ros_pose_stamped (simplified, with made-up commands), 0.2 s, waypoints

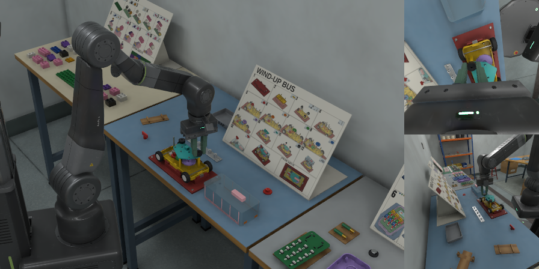R 460 109 894, 0 0 -100, -97 -23 0, 20. Base. Camera 130 -1336 1980, 19 80 -57, 97 -23 0
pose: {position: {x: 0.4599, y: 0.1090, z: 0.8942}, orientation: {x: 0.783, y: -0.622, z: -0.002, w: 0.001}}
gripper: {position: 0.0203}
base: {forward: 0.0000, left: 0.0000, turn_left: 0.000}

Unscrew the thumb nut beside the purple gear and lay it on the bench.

pose: {position: {x: 0.4602, y: 0.1095, z: 0.8946}, orientation: {x: 0.910, y: -0.414, z: -0.002, w: 0.001}}
gripper: {position: 0.0003}
base: {forward: 0.0000, left: 0.0001, turn_left: 0.000}
